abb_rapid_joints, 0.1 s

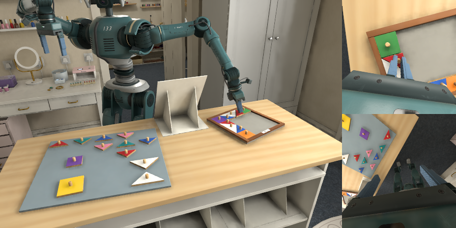R joints 119 10 -91 83 -62 97 -105, 416 18 405, 0 0 -100, 0 -100 0, 110. L joints 77 134 -130 81 -92 39 79, -114 716 44, -18 24 -96, 81 59 0, 10. Torso joints 484. Base. Camera 1074 1006 613, -76 -47 -45, -51 86 -4
T_ROB_R: MoveAbsJ [118.8,10.1,-91.2,83.4,-62.2,96.9,-105.3], vmax, fine, tool0;
T_ROB_R: g_MoveTo 110.0;
T_ROB_L: MoveAbsJ [77.0,133.7,-129.7,81.4,-92.2,38.6,79.4], vmax, fine, tool0;
T_ROB_L: g_MoveTo 10.1;
Set_torso [483.6];
Set_base [0.0,0.0,0.0];

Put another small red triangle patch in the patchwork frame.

T_ROB_L: MoveAbsJ [77.4,133.9,-130.7,81.4,-92.5,37.8,79.5], vmax, fine, tool0;
T_ROB_L: g_MoveTo 0.0;
Set_base [-0.2,-0.2,0.0];
